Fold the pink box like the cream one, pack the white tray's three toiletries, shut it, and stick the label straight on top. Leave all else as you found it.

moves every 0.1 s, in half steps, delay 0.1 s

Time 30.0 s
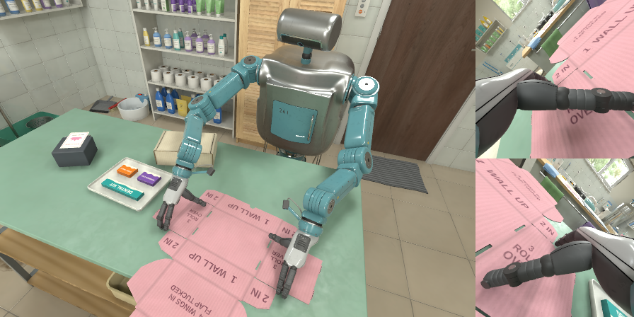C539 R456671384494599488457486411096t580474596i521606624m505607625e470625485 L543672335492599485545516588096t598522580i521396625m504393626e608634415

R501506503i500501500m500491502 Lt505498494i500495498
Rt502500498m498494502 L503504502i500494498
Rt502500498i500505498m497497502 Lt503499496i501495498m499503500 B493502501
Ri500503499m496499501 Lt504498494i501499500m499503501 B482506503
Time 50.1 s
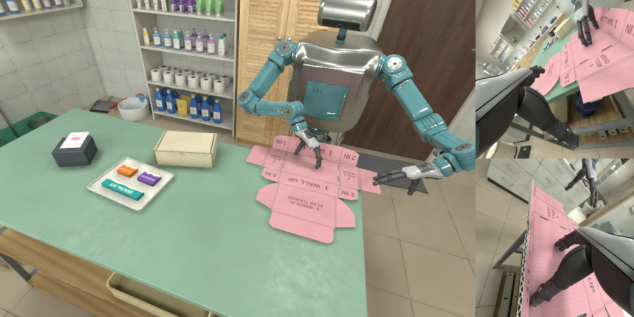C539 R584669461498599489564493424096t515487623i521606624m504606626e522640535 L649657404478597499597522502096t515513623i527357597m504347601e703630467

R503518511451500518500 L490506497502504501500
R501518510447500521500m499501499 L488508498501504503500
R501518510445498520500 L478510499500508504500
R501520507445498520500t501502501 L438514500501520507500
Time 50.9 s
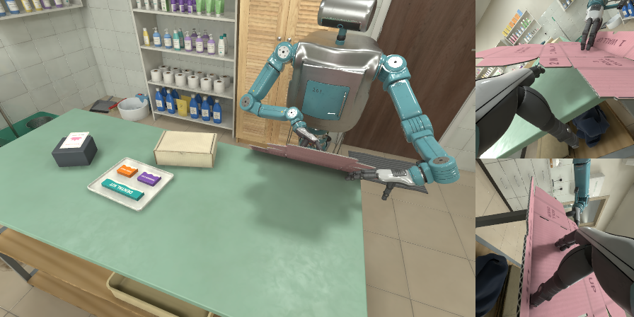C539 R585671463478569432570462439096t515487623i521606624m504607625e525655559 L624662408470595509592531476096t515513623i527357597m504347601e685628461

L475502509
Rt502503501
L501502498
R497508494503500499500m501500501 Li500499499
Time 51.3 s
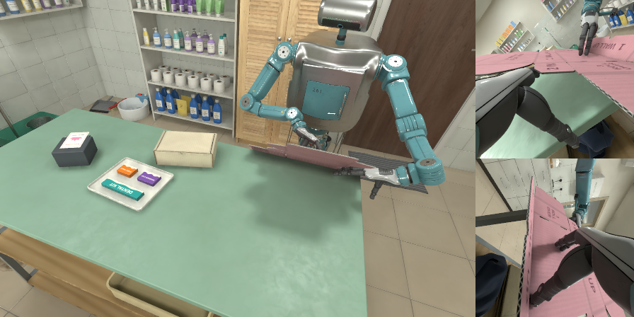C539 R585671463478569431570462439096t515487623i521606624m504607625e526655559 L618662410470595511589532469096t515513623i527357597m504347601e677626459

R494506490520500493500 L501500503501502498500i500499500
R493502487543500485500 L501500507499504497500
R493502484554500482500m501499501 L499500506497506494500i501501501
R491504483558502482500t501503501 L498502508498506492500i503500499
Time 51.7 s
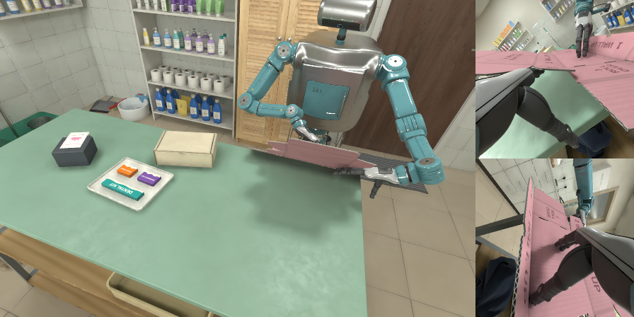C539 R585670463484582445568468434096t516489623i521606624m504606625e523651554 L619662411471595511590531468096t515513623i525356597m504347601e677626459

R489510483565502481500t499499500 L498502508496504491500i506497494
R488514480572502481500m500502501 L496504507494504490500i508496492
R489516483567502482500 L496506507494504490500i508495491
R493514487553502486500 L497504510492504486500i506496494
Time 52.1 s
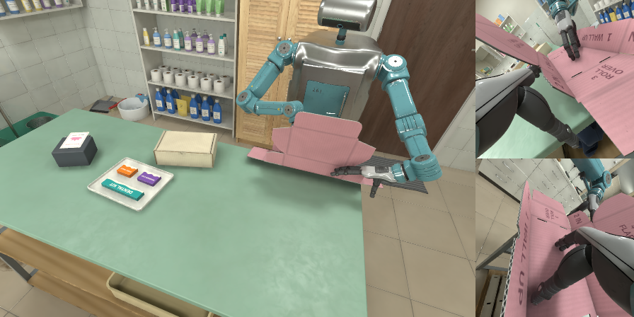C539 R584669461499599484565489425096t516488623i521606624m505606625e520642539 L619663412479597509591523465096t515513623i529356594m504347601e678626459

R496512495 L494496527489506475500i502501503
R497514501510500503500m499501501 L489488544486506467500i498505508
R499516502499500506500 L487490552486506467500i496505508
R501516503497500505500t500499500m499501501 L492498551488506473500i495506507
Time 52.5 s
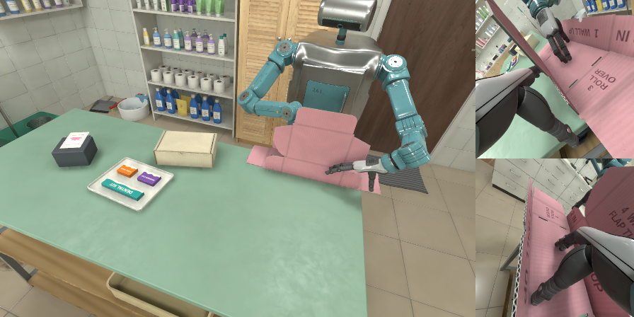C539 R584669461503600499564497424096t515488623i521606624m505606625e522639533 L618662417495600502592505462096t515513623i528356595m504347601e679628460

R499516502 L498506540493506484500i498505505
R499516502501500503500 L504514530498504492500i503502502
L505522519i509498498
R497516501 L506528515499502497500i516496495
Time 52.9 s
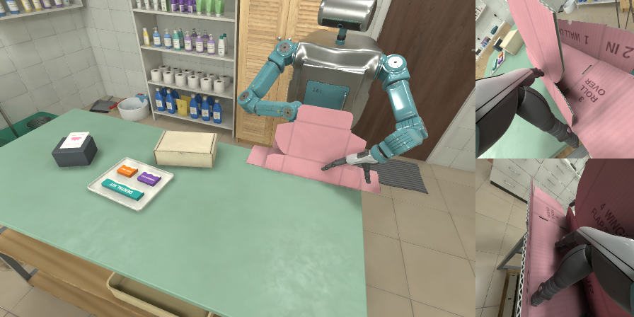C539 R584669461501600496564496424096t514488623i521606624m504606626e522639533 L618662426508600497591491460096t515513623i520360600m504347601e682631462

Rt501500500m499502500 L501522510i517494492
Li517495492
Rm499502499 L499508506498506495500i516497494
Li516501499
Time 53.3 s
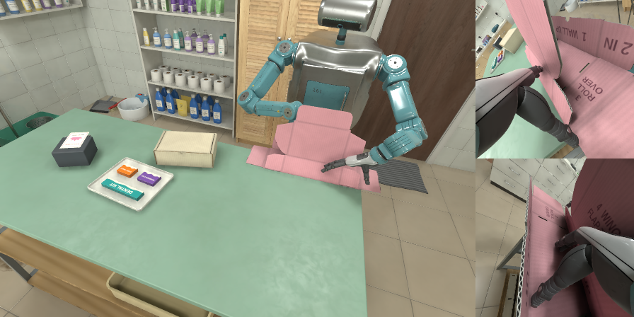C539 R584669461501600496565496424096t514486622i521606624m504606626e522639533 L619665427508600497592492462096t515513623i526353592m504347601e684633464

Rt502502501 Li514506505
Rt502503501 Li509510510
R497512498504500500500t502504501 L504494493i505511511
R497508498505502498500t502505502m498500501 L513480477i501514514
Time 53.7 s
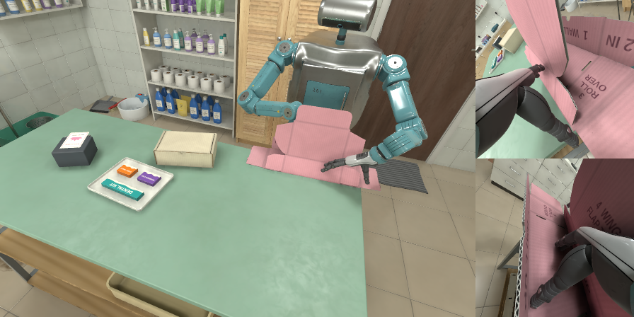C539 R584669461501600496565497424096t515485622i521606624m505608625e522639533 L619664427508600497592491462096t515513623i531354594m504347601e683633464

R497506498505502498500m498499501 L522476457i498515514
R498502499505500498500t502505502 L523484442i494512511
R499500497504500500500t502505502m498498501 L521500425498494499500i492501502
R497498496504502500500t501504501m499497501 L520514410498480499500i491493494
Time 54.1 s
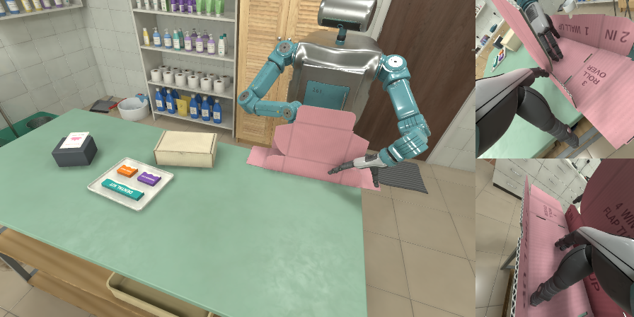C539 R584669461502600499565498424096t516488623i521606624m504609625e522639533 L623661417509600497591490460096t515513623i526369608m504347601e681627460

R497496496 L531524428498472499500i498488488
R499496497503500499500t499499500 L544526462498474499500i503491490
R501494498t499497499 L554524484498478499500i506495495
R501494498t499497499m501500499 L558518491497484501500
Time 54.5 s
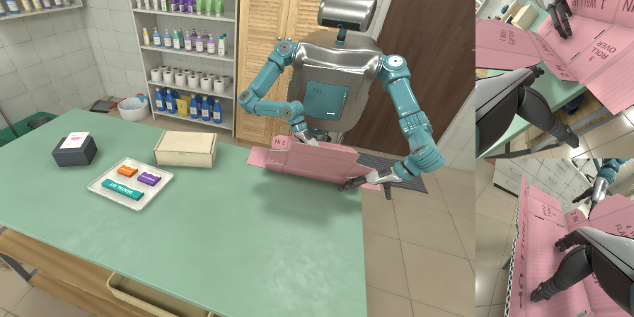C539 R583668461503600501564499423096t517491624i521606624m503606626e522638532 L629665405510599499596490476096t515513623i523358598m504347601e680623458

R499496497 L567502491498488499500
R499496497 L580480487500490496500
R499494497 L583466487499494493500
R499496497 L575462489499496493500
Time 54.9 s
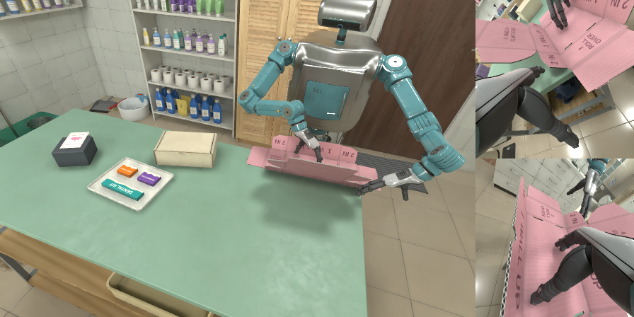C539 R583667460503600502564500423096t516488623i521606624m504606625e522637531 L644665403512599499598488486096t515513623i527356596m504347601e690624460

R497498496499494502500 L557472497498498495500
R497498494495484504500 L537484507500502496500
R495496493492470507500 L525492512
R491498491485458510500 L522494514499504497500
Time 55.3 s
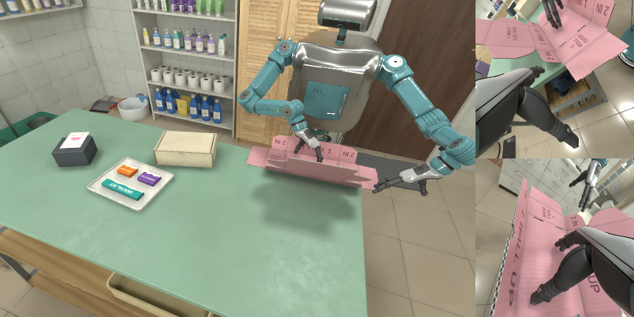C539 R583666459500600499571499429096t516488623i521606624m504606625e522636530 L657658403516599498598484487096t515513623i527356597m504347601e698622460

R490498490482448513500 L518496517499508497500
R488498489481442514500 L514498519501510498500
R491498491485458510500 L507500516
R497500496494482503500 L503500506500504500500
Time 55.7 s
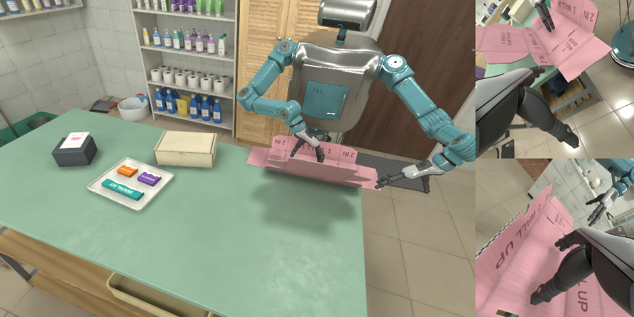C539 R581666457495599487590499457096t516488623i521606624m504606625e520632528 L661658406517598497597483482096t515513623i527356597m504347601e702622462

hold
L500500500500500500500
hold
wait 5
R498506492510494499500 L474522506499478490500
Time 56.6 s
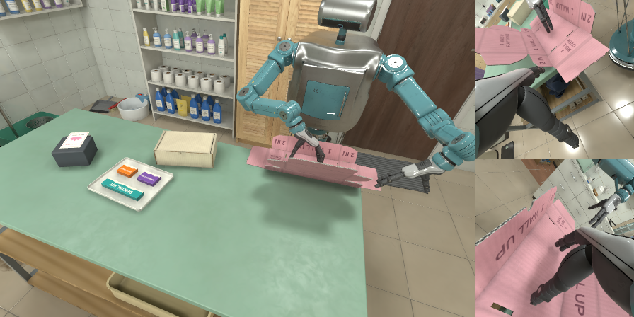C539 R580665456494598484593499464096t516488623i521606624m504606625e520632527 L661658407517598497597483481096t515513623i527356597m504347601e703622463

R496510486516488495500 L449542513498458483500
R497512489512490495500 L446542516500468488500
R499514497 L452528512
R501518503 L459518512
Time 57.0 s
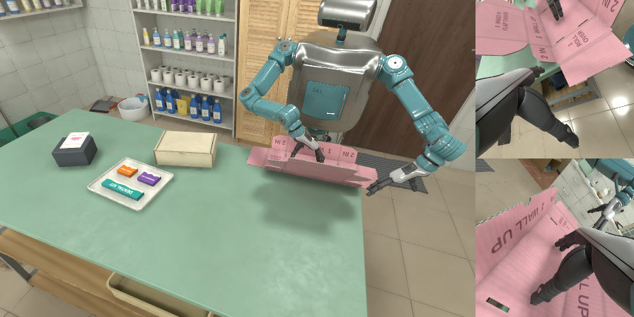C539 R580667454497600491595500469096t516488623i521606624m504606625e523631524 L655663409525597500597475499096t515513623i527356597m504347601e700627464

R502520505 L466512511
R500514504 L481508505
R501514503
Rm501501501 Li501501500
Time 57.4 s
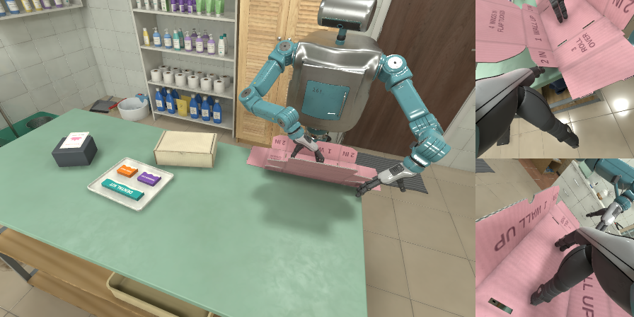C539 R580669455498600490595499470096t515488623i521606624m503606624e523632525 L647667411525597500597475501096t515513623i526356597m504347601e697629464

L500500500
hold
Rm501501501 L500500500i501498498
L508500518500502500500i500497498
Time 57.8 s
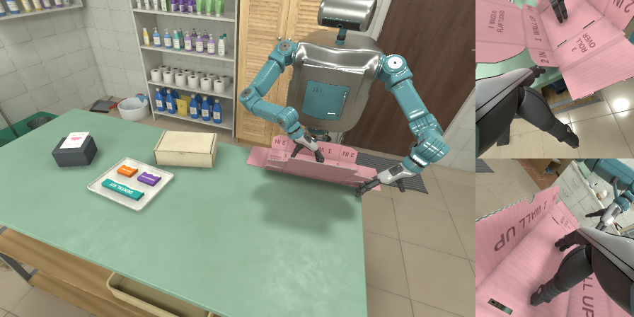C539 R580669455499599490595498470096t515487623i521606624m504606625e523632525 L646667411525597501597475501096t515513623i527358597m504347601e697629464

Rm501502501 L520500543499504502500i500499499
Rt500501500 L524500557500506504500i500499500e557510529
Rm501502501 L520498555502506505500i500501501
L511496550502504505500i501501501
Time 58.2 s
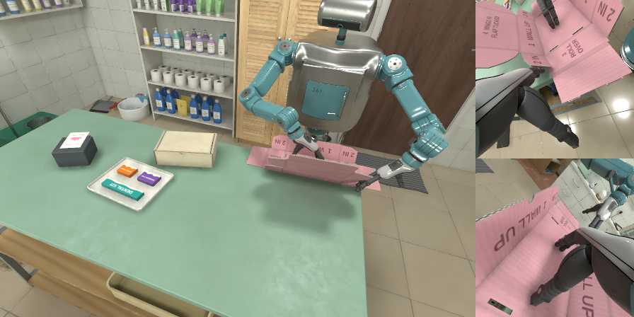C539 R580669455499599490595498470096t515487623i521606624m504605625e523632525 L650667419524597499597476499096t515513623i526356596m504347601e704631468

Rt500502500m501503501 L503492545501500507500i501502502
L490486543502500508500i502501501
L480482539i503500500
Rt500502500m500502501 L476482535501498503500i503498497
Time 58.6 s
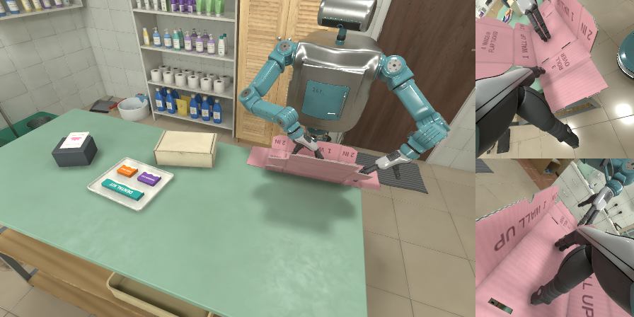C539 R580669455499599490595498470096t515488622i521606624m505606626e523632525 L650665429519598499598481497096t515513623i527358599m504347601e712632474

Rt500503500 L476484528501496503500i501497496
Rt500504501m500502500 L472488526501494503500i499499498m502499499
Rm500502500 L467492527502490501500i498500500m503499499
L453496531502482501500m504499500
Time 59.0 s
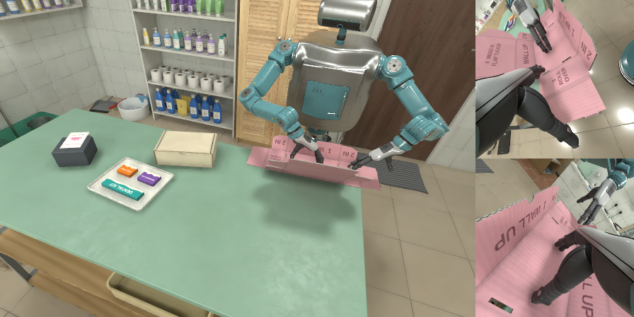C539 R580669455499599490595498470096t515490622i521606624m504606626e523632525 L645662435518598500598482500096t515513623i529356596m503348603e712633474

Rt501503501 L438500534500474500500i499500501m504500501
L431508526500472500500m502500500
Rm500502500 L432516511500474500500m500499499
L444520501499478502500m497497495
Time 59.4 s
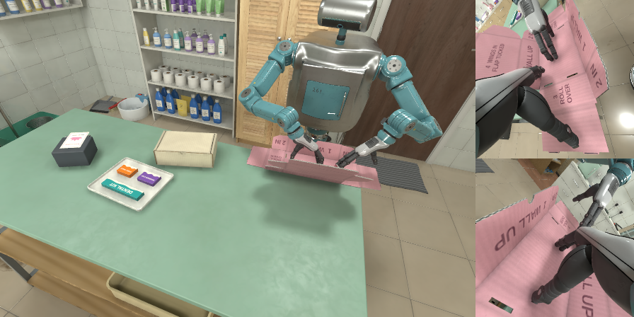C539 R580669455499599490595498470096t515490623i521606624m504607626e523632525 L632661443518598503597482517096t515513623i527356596m507348604e705637473

L460520498499482502500m494495492
L485510498m493494491
L510494499500502500500m494494491
L529480498500510500500m498494491
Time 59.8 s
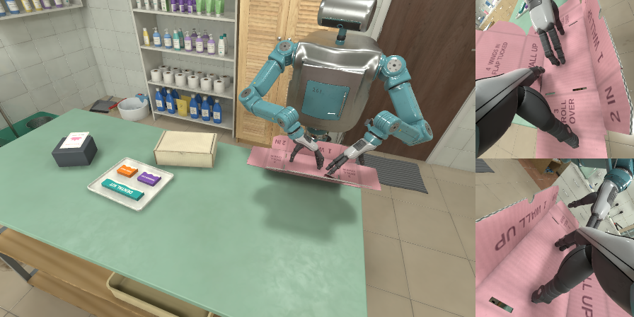C539 R580669455499599490595498470096t515490623i521606624m504607625e523632525 L624665443517598505594483530096t515513623i527356597m502345601e698640473

Rt501502500m499501500 L541472496502516501500m503494491
L547470485502518501500m507494491
L546472471501518498500m510496492
L546474462501518498500m504504505
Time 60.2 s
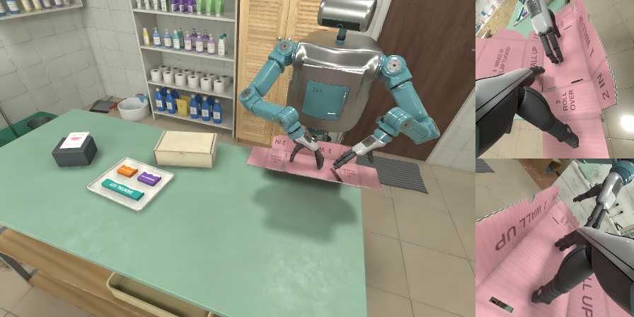C539 R580669455498599490595498470096t515490623i521606624m504607625e523632525 L631659442516599504597483520096t515513623i527356597m503338591e705637473

R499514502503500502500t502502501 L547474460500518500500m499506509
L557478488500518500500m496504506
Rm501500500 L567482523500516500500m497501501
Rm501499500 L573488561500512500500
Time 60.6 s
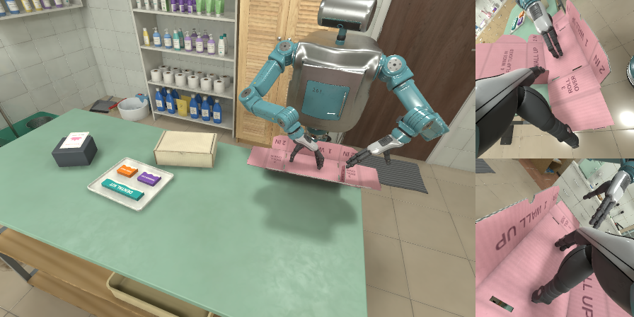C539 R580669455498600491595499470096t515491623i521606624m503607625e523632525 L642654436517599501598483507096t515513623i527356597m506345600e710631472

L576490586501510498500e593476563
Rt502502500 L569498593501508498500
L559506588502506497500
Rm501499501 L549512580503504495500e569458566
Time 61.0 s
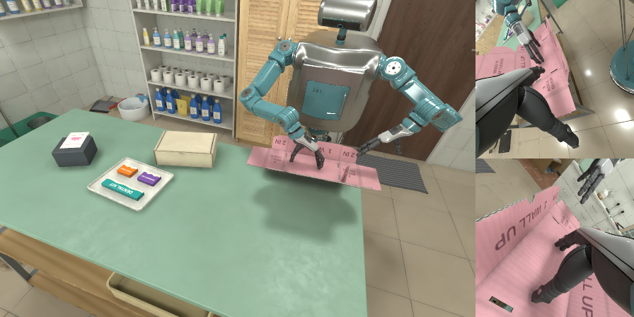C539 R580669455498600491595499470096t515491623i521606624m504607625e523632525 L656651450517599499599483499096t515513623i527356597m504347603e729625484

L542520569501504494500e547478563
Rm501498501 L526538556e525508557
R501514503 L492574539
Rm501497502 L465588517
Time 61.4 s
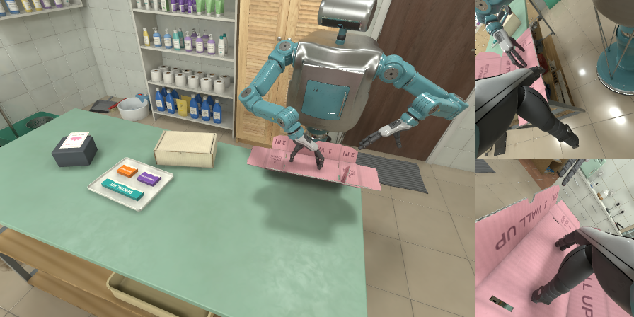C539 R580669455498600490595499470096t515491622i521606624m504608625e523631525 L667656467520598499598480496096t515513623i527356597m504347603e740621498

L467554489502502501500
L480512462501502503500
L482494442500502504500
L476488432500504504500m500495493
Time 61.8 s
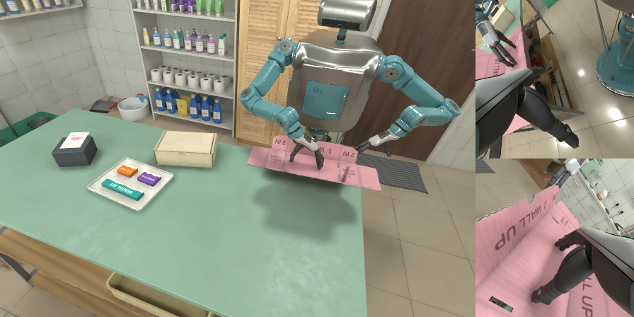C539 R580669455499600490595498470096t516491622i521606624m504607625e523632525 L661668466520598499598480495096t515513623i527356597m504347603e736627496

Rm501497501 L464480437500510504500m499494491
L453476449499518502500
L442478461500522500500m496494491
L436484471500526500500m496494491
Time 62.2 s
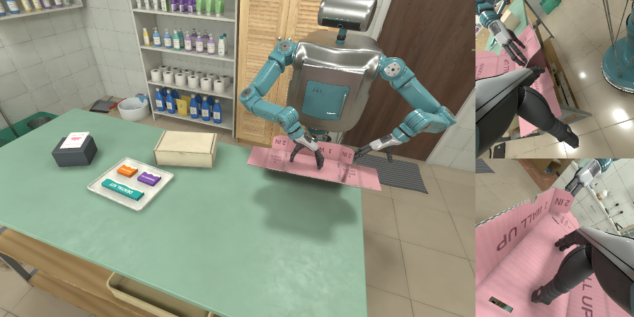C539 R580669455499600490595498470096t516490622i521606624m504607626e523632525 L654664453517598498598483487096t515513623i527356597m505346601e725632485

L433492481499532502500m496494491
L436500492499536502500m498494491
L442506502500536500500m502494491
L453510506500532500500m505495491
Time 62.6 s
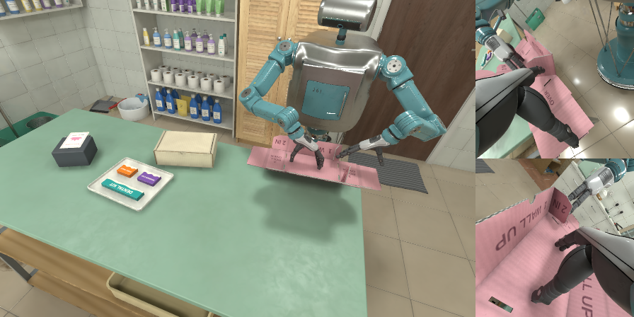C539 R580669455499600490595498470096t516490622i521606624m504607626e523632525 L640662449516598494592483464096t515513623i527356597m501341595e709635474

Rm500497500 L475508504500518500500m507499498
Lm502504506
Li500500499m499505508
Rm501496501 Lm498504505
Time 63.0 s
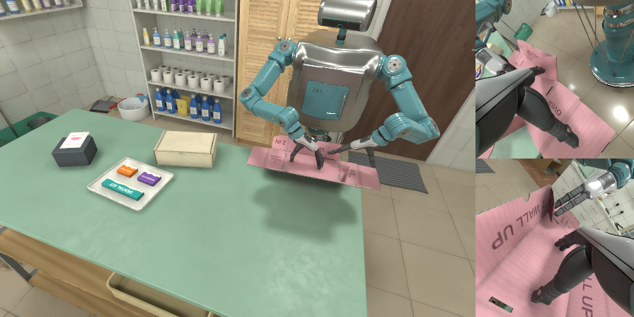C539 R580669455498600490595499470096t516490622i521606624m504607625e523632525 L634663450515598492585483451096t515513623i527357597m507340594e702636471

Lm499502502
Li501500499m499503503
L499502497i501500500
hold
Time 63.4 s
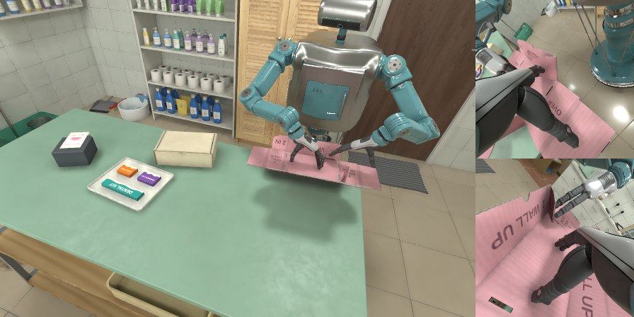C539 R580669455498600490595499470096t516490622i521606624m504607625e523632525 L634663450515599492586483451096t515513623i527357596m505345600e702636471

L498502499i500503505
Rm501496502 Li500506507
Li499506507
Li500502502
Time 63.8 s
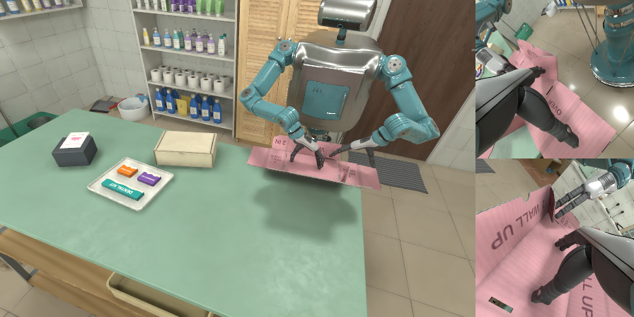C539 R580669455498600490595499470096t516490622i521606624m504607625e523632525 L634663449515599492586483451096t515513623i527359600m504347602e702636471

Rm500495502 L494504499500508500500i500497497
L484510500500522500500i501492491
L494502499500512500500i501489486
Rm500496501 L527480497500480500500i502489484
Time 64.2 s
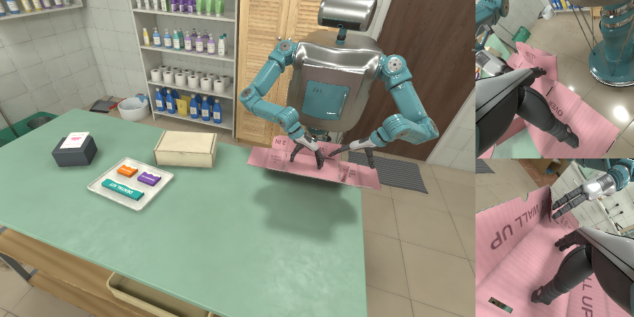C539 R581669455499600490595498470096t516490622i521606624m504606626e523632525 L633664449515599491584483448096t515513623i526360601m504347602e700636471

L552468497500462500500
L559466501500462500500i501500499
Rt501502501 L555472508500470500500i500506509e557488525
L551476515500478500500i499507511
